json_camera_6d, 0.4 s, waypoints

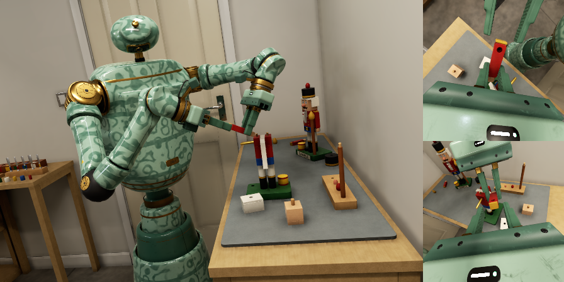R 36 -45 927, 88 29 37, 34 17 -93, 42. L 103 -32 951, -33 94 4, -33 -16 93, 19. Base. Camera 1255, -15 -96 -23
{"right": {"position": [0.036, -0.045, 0.927], "rotation": [0.331, -0.942, -0.052, 0.336, 0.169, -0.926], "gripper": 0.042}, "left": {"position": [0.103, -0.032, 0.951], "rotation": [-0.883, -0.292, -0.368, -0.334, -0.160, 0.929], "gripper": 0.019}, "base": [0.000, 0.000, 0.000]}

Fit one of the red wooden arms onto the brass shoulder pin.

{"right": {"position": [0.055, -0.038, 0.935], "rotation": [0.333, -0.941, -0.056, 0.329, 0.172, -0.929], "gripper": 0.042}, "left": {"position": [0.103, -0.032, 0.951], "rotation": [-0.883, -0.292, -0.368, -0.335, -0.160, 0.929], "gripper": 0.000}, "base": [0.000, 0.000, 0.000]}
